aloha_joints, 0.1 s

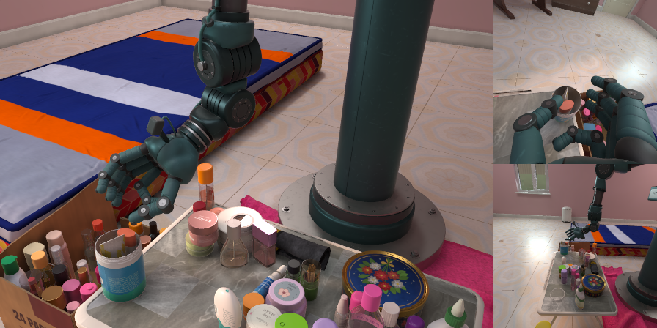R joints 19 98 85 3 -62 77, 659 -235 398, 80 -31 -51, -20 -95 25, 37, tips 0 -30 144, 35 33 147, 12 26 146, -12 25 147, -35 -22 98. Camera 1077 234 832, -74 -43 -51, -50 87 0
[0.335, 1.710, 1.480, 0.061, -1.083, 1.345, 0.29, 0.000, -0.030, 0.144, 0.035, 0.033, 0.147, 0.012, 0.026, 0.146, -0.012, 0.025, 0.147, -0.035, -0.022, 0.098]

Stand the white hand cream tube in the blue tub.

[0.296, 1.573, 1.671, 0.175, -1.038, 1.468, 0.30, 0.000, -0.030, 0.144, 0.035, 0.033, 0.147, 0.012, 0.027, 0.146, -0.012, 0.025, 0.147, -0.035, -0.021, 0.098]
